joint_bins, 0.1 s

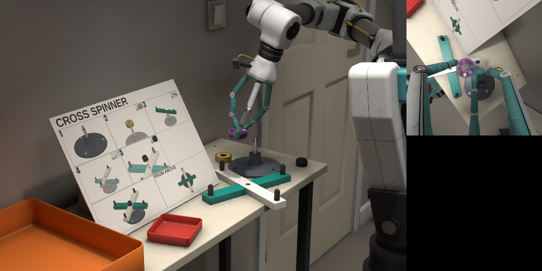R joints 108 43 -83 126 -94 86 -34, 456 -46 947, 32 15 -93, 47 -88 2, 28, tips 0 -50 200, 3 3 198, -6 4 198. Torso joints 246. Base. Camera -398 1277 1476, 56 -76 -33, -81 -59 -1

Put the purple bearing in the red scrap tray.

127 116 129 122 128 126 123 20 128 128 128 128 128 128 128 128 128 128 128 128 128
